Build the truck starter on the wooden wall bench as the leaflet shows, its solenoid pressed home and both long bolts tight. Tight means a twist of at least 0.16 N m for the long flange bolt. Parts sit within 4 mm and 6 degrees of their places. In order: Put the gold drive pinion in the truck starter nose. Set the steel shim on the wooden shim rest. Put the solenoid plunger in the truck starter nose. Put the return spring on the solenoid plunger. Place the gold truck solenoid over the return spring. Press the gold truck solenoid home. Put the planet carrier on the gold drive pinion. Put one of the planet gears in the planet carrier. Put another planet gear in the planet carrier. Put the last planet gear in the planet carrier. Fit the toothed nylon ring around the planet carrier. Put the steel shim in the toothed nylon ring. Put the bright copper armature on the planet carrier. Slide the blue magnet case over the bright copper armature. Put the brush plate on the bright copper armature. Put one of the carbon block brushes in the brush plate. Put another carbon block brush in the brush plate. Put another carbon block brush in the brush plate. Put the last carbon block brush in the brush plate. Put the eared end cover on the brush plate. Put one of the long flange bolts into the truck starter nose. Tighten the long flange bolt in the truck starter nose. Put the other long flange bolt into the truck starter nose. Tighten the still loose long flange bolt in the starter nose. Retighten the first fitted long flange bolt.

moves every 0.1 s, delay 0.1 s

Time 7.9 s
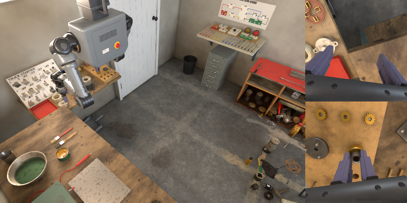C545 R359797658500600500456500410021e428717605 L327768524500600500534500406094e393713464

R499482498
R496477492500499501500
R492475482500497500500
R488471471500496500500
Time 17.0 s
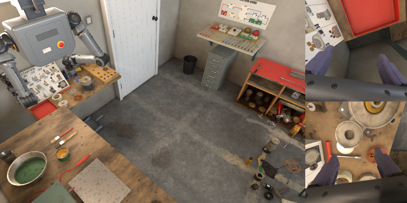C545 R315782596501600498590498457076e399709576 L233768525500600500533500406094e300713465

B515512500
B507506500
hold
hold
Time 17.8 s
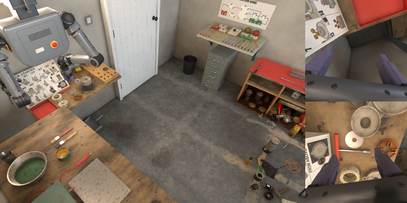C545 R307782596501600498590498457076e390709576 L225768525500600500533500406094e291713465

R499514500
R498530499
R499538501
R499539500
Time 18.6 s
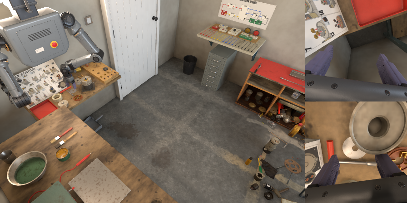C545 R306804596501600498590499457076e386712597 L225768525500600500533500406094e291713465

R500506499
R499504500
hold
hold
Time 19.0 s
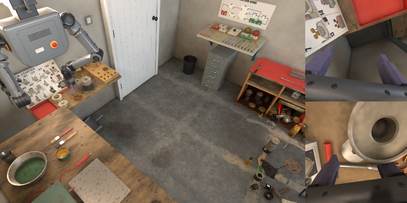C545 R306807596501600498590499457076e386712597 L225768525500600500533500406094e291713465

hold
R500509500501500500500
R500517501
R500517501501500500500
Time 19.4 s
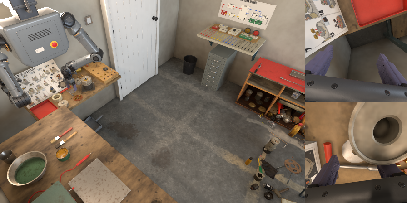C545 R306810596501600499590499457076e384712599 L225768525500600500533500406094e291713465

R500512500
R500506500
R500502501
R500501501500500500497
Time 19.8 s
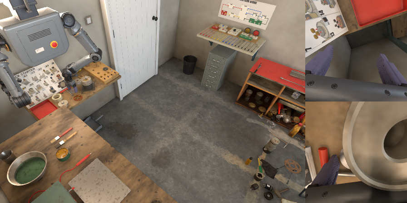C545 R306814596501600500591499457076e383713600 L225768525500600500533500406094e291713465

hold
hold
hold
hold
R500501500500500500497
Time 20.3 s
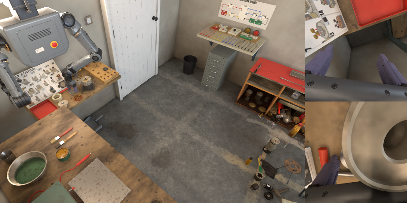C545 R306814596500600500591500458072e383713601 L225768525500600500533500406094e291713465

hold
R500500500500500500497
hold
R501500500500500500497
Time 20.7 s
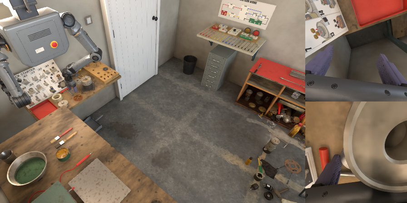C545 R306814596500600500591500457066e383713601 L225768525500600500533500406094e291713465

hold
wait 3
R500500500500500500505
hold
hold
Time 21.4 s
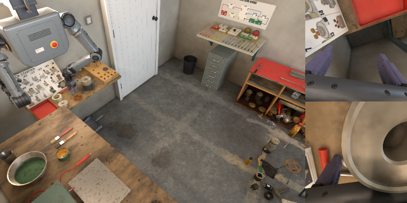C545 R306814596500600500590500457067e383713601 L225768525500600500533500406094e291713465

hold
R500500500500503500500
R500500500500508500500
R499500499500509500500
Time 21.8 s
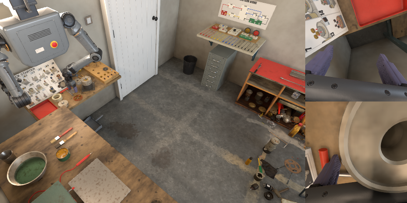C545 R306814596500600500589500454071e383713600 L225768525500600500533500406094e291713465

hold
R500501500
hold
R501501500500500500497
hold
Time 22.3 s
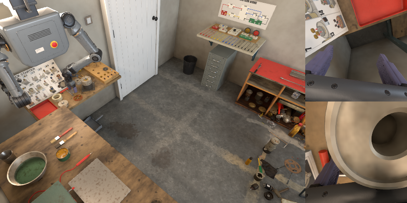C545 R306814596500600500586500449071e383713599 L225768525500600500533500406094e291713465

hold
R501501500500500500497
hold
R500501500500499500497
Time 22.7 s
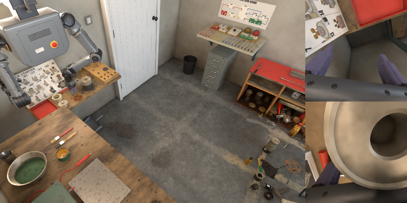C545 R306814596500600500586500448066e383713599 L225768525500600500533500406094e291713465

hold
R500501500500500500500
hold
hold
R500496500
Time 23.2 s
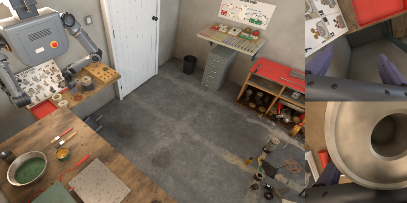C545 R306814596500600500586500449065e383713599 L225768525500600500533500406094e291713465

R500491500
R500485500
R500480501
R500470501e511496487
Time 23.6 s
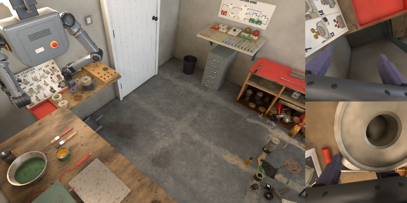C545 R306808596500600500586500449065e386712598 L225768525500600500533500406094e291713465

R500460500
R499453501
R500452507
R502461521500502500500
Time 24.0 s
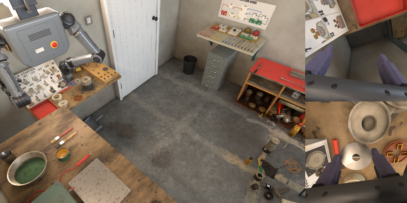C545 R306791597500600500586500449065e390710590 L225768525500600500533500406094e291713465

R506474536500504500500
R509490545500504499500
R509503549500505499500
R509509551500505500500
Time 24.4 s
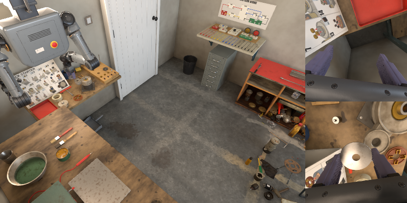C545 R309782613500600500583500444065e382711567 L225768525500600500533500406094e291713465

R509510551500505500500
R508511549501504500500
R507514549501504500500
R508523544500504499500
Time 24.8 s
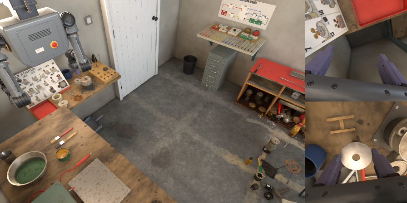C545 R313788638500600500579500438065e364718570 L225768525500600500533500406094e291713465

R506532535500504500500
R504535522
R502533510501501500500
R500525503e509498515
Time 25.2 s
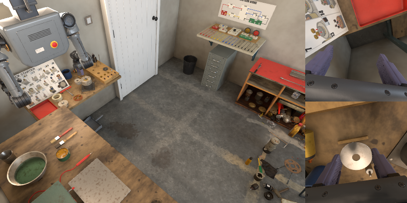C545 R315803648500600499576500435065e367719585 L225768525500600500533500406094e291713465

R500516500
R499509499
R500505500
R500502500
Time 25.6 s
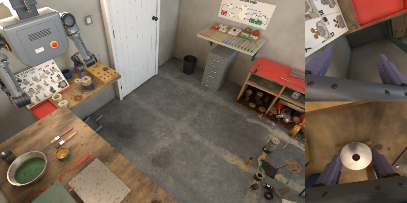C545 R315808648500600500576500435065e368719587 L225768525500600500533500406094e291713465

hold
hold
R500500500
hold
R500503501500500499500
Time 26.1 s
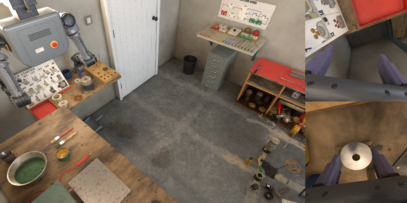C545 R315808648500600500576500435065e368719587 L225768525500600500533500406094e291713465

R500506501
R500507501
R500506501
hold
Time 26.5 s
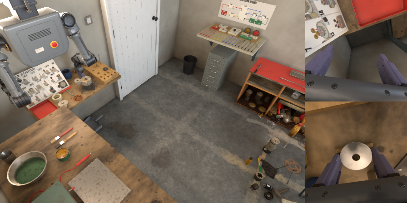C545 R315811649501600500576499435065e368719589 L225768525500600500533500406094e291713465

hold
R500500500
hold
R500500500500500500510
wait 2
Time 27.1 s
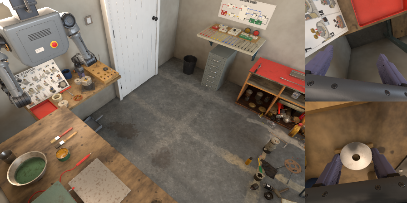C545 R315811649501600500576499435070e368719589 L225768525500600500533500406094e291713465

hold
hold
hold
R500494499500500500461
R500487499
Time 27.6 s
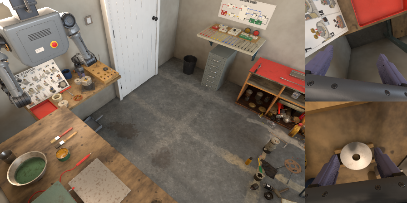C545 R315810649501600500576499435075e368719589 L225768525500600500533500406094e291713465

R500483499
R500480498500502500500
R496477489500507500500
R493477479500512500500
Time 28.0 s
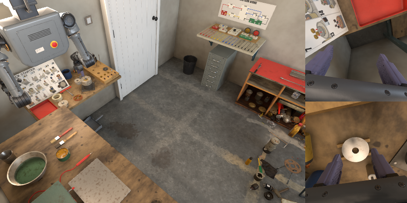C545 R315802648501600500574500433055e368719585 L225768525500600500533500406094e291713465

R492484472499514500500
R492491471499513500500
R494496477500509500500
R496499484500506500500
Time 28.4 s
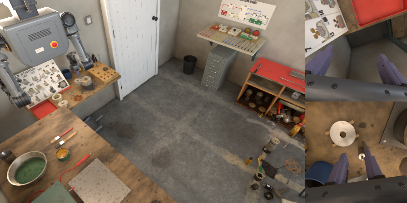C545 R311796636500600499560499420036e368718574 L225768525500600500533500406094e291713465

R498500491
R498500495500502500500
hold
R500500499
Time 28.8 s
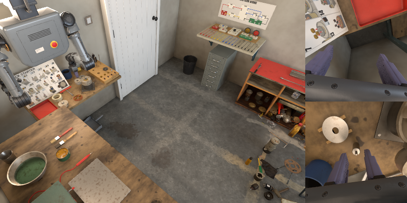C545 R310796632500600500556499417036e371717572 L225768525500600500533500406094e291713465

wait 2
R500509500
R499517500
R500520501
R500520501
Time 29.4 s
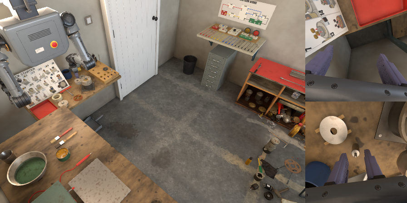C545 R310801632501600499556499417036e372717576 L225768525500600500533500406094e291713465

R500516500
R500510500
R500505500
hold
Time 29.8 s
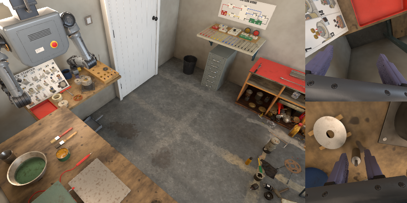C545 R310807632500600500556499417036e372717579 L225768525500600500533500406094e291713465

hold
R500500500500500500464
hold
hold
hold
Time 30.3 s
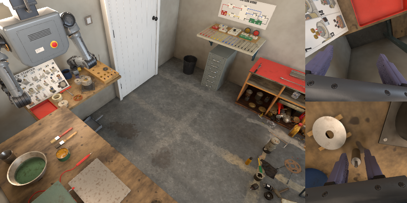C545 R310807632500600500556499417031e372717579 L225768525500600500533500406094e291713465

hold
hold
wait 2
R500495500
R500489499
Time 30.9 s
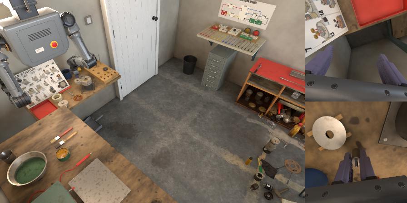C545 R310807632500600499556499417019e372717579 L225768525500600500533500406094e291713465

R501481496500502500500
R503473492500505500500
R505464487500508500500
R507456482500510500500
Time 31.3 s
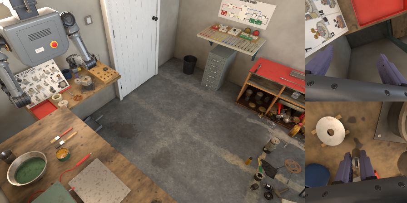C545 R311797630500600500552500415019e373715570 L225768525500600500533500406094e291713465

R510456475500512500500
R513462469499512500500
R515476464499511500500
R515489464500510499500
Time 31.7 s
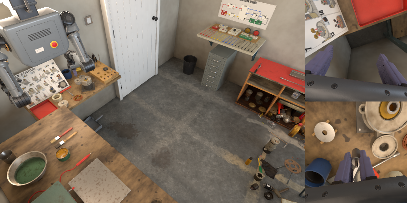C545 R316779618500600499536499407019e379708554 L225768525500600500533500406094e291713465

R512497474500507499500
R507501484499504500500
R502502489499503501500
R502501493
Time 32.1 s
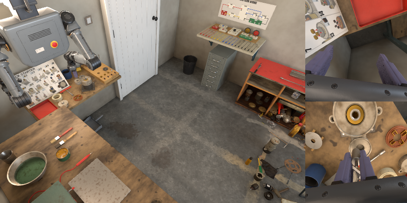C545 R320778608500600499527499404019e389703555 L225768525500600500533500406094e291713465

R502501498
hold
hold
hold
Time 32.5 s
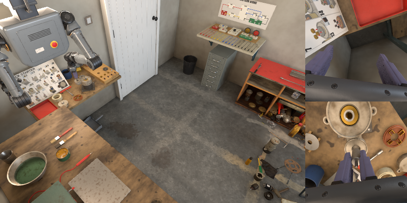C545 R321779606500600499526499403019e391702555 L225768525500600500533500406094e291713465

R500503500500500499500
R500507500501500498500
R500508501
R501507501
